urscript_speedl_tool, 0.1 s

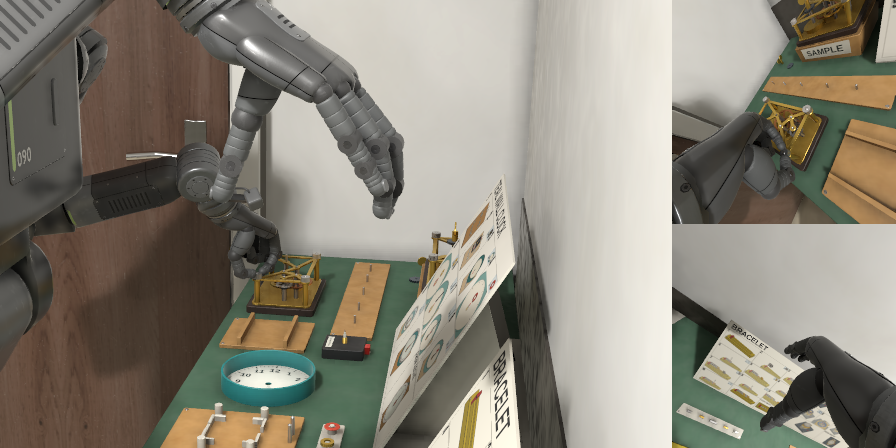R -20 186 714, 0 100 0, 99 0 -13, 96, tips 15 -12 123, 21 106 124, 4 106 125, -13 107 122, -28 104 102. L -119 567 1592, 0 100 0, -67 0 -74, 2, tips 18 -35 106, 18 -59 108, 7 -44 71, -10 -40 63, -21 -39 57. Base. Camera 621, 1 28 96, 100 -2 0

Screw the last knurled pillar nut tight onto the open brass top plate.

speedl(in_tool([0.000, 0.000, 0.000, 0.00, 0.00, 0.00]), a=5) # right
rq_move(0) # right
set_thumb([0.000, 0.000, 0.000]) # right
set_index([0.000, 0.000, 0.000]) # right
set_middle([0.000, 0.000, 0.000]) # right
set_ring([0.000, 0.000, 0.000]) # right
set_little([0.000, 0.000, 0.000]) # right
speedl(in_tool([-0.001, -0.005, 0.007, 0.00, 0.01, 1.55]), a=5) # left
rq_move(255) # left
set_thumb([0.000, 0.000, 0.000]) # left
set_index([0.000, 0.000, 0.000]) # left
set_middle([0.000, 0.000, 0.000]) # left
set_ring([0.000, 0.000, 0.000]) # left
set_little([0.000, 0.000, 0.000]) # left
set_base([0.000, 0.000, 0.00])
